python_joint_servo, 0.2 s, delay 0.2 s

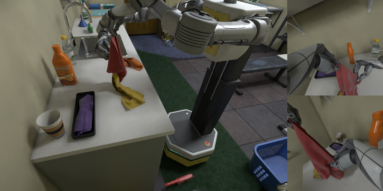R joints 62 52 -53 81 132 -52 6, 690 -106 1093, -47 71 -53, 83 56 1, 0, tips 17 43 135, 26 52 135, 7 53 137, -11 51 131. L joints 91 40 -69 116 47 -92 113, 662 -36 1257, 26 -26 -93, -95 -24 -19, 0, tips 18 -45 135, 27 -55 136, 6 -56 136, -11 -51 132. Torso joints 793. Base. Camera 738 733 1505, -23 -72 -66, -96 28 3
right.servo_j([1.085, 0.909, -0.931, 1.415, 2.296, -0.903, 0.109])
right.gripper.move(0.000)
right.move_thumb(0.017, 0.043, 0.135)
right.move_index(0.026, 0.052, 0.135)
right.move_middle(0.007, 0.053, 0.137)
right.move_ring(-0.011, 0.051, 0.131)
left.servo_j([1.589, 0.691, -1.205, 2.028, 0.829, -1.599, 1.969])
left.gripper.move(0.000)
left.move_thumb(0.018, -0.045, 0.135)
left.move_index(0.027, -0.055, 0.136)
left.move_middle(0.006, -0.056, 0.136)
left.move_ring(-0.011, -0.051, 0.132)
torso.move(0.793)
base.move(0.000, 0.000, 0.000)

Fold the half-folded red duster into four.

right.move_thumb(0.019, 0.062, 0.128)
right.move_index(0.022, 0.041, 0.130)
right.move_middle(0.006, 0.046, 0.132)
left.move_thumb(0.020, -0.065, 0.127)
left.move_index(0.023, -0.043, 0.131)
left.move_middle(0.006, -0.049, 0.132)
